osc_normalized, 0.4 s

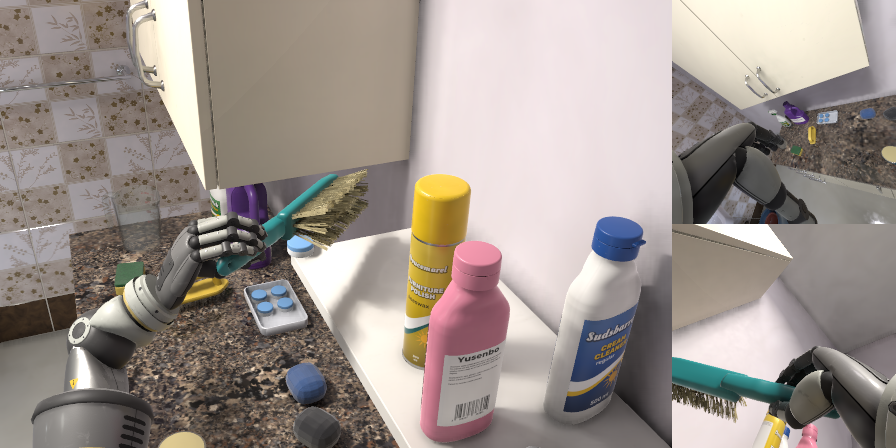R 431 -522 1465, 63 -78 -2, 2 -1 100, 17, tips 11 24 104, 18 52 105, 3 55 105, -11 48 102, -23 51 92. L 431 -20 1550, 0 0 -100, -100 0 0, 81, tips 13 10 103, 18 -89 104, 3 -89 105, -11 -90 102, -24 -88 86. Camera -138 -871 1877, 79 35 -50, 41 -91 1

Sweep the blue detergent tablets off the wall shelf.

[0.019, 0.048, 0.025, 0.415, -0.087, -0.068, 0.97, 0.006, -0.005, 0.003, 0.001, 0.006, 0.001, 0.000, 0.000, 0.000, 0.000, 0.000, 0.000, 0.000, 0.000, 0.000, 0.000, 0.000, 0.000, 0.000, 0.000, 0.000, -1.00, 0.000, 0.000, 0.000, 0.000, 0.000, 0.000, 0.000, 0.000, 0.000, 0.000, 0.000, 0.000, 0.000, 0.000, 0.000]
